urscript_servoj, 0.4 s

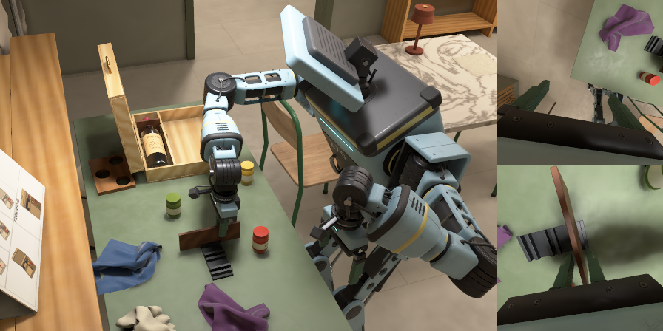R joints 121 13 -103 90 89 -76 84, 514 -14 60, 8 0 -100, -11 -99 -1, 25. L joints 127 72 -68 115 106 -115 47, 400 381 284, 0 0 -100, 0 -100 0, 110. Torso joints 390. Base. Camera 958 1020 1192, -35 -70 -62, -90 43 3
servoj([2.1162, 0.2296, -1.8004, 1.5740, 1.5483, -1.3343, 1.4628]) # right
rq_move(197) # right
servoj([2.2121, 1.2630, -1.1921, 2.0042, 1.8526, -2.0150, 0.8154]) # left
rq_move(0) # left
set_torso([0.390])
set_base([0.000, 0.000, 0.0000])

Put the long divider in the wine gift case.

servoj([2.1130, 0.2285, -1.8021, 1.5739, 1.5442, -1.3318, 1.4649]) # right
rq_move(255) # right
set_base([0.000, 0.000, 0.0001])
